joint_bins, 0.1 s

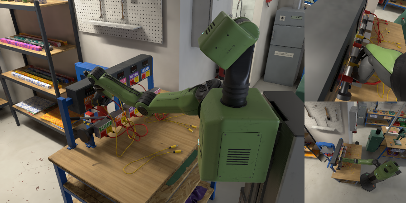R joints 56 35 54 -103 107, 604 -546 210, 46 9 -88, -55 -75 -36, 1, tips 17 35 106, 19 56 108, 7 45 62, -10 44 55. Torso joints 793. Base. Camera 213 601 855, 8 -88 -47, -100 -7 -3

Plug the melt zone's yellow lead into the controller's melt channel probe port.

130 128 125 130 128 1 128 130 127 129 126 127 128 128 128 128 128 128 128 128 128 128
